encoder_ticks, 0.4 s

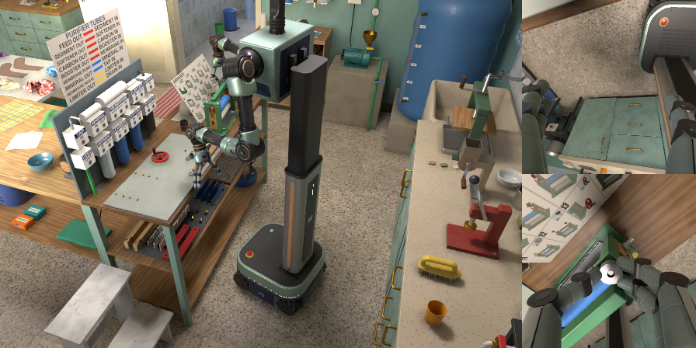R joints 49 8 48 5 -97 109, 648 -316 222, 0 0 -100, -42 -91 0, 15, tips 0 -16 145, 12 16 146, -12 15 146. L joints -20 8 109 -1 -111 90, 224 312 76, -36 17 -92, -5 -99 -16, 126, tips 0 75 145, 12 -74 147, -12 -74 147. Torso joints 934. Base. Camera -841 1397 1293, 45 -64 -62, -82 -57 -1
2608,2140,2589,2107,947,3292,15,0,-16,145,12,16,146,-12,15,146,1824,2143,3292,2033,784,3070,126,0,75,145,12,-74,147,-12,-74,147,934,0,0,2048

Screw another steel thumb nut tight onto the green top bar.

2608,2141,2589,2109,947,3296,23,0,-20,145,12,20,147,-12,18,146,1824,2143,3292,2033,784,3070,126,0,75,145,12,-74,147,-12,-74,147,934,0,0,2048
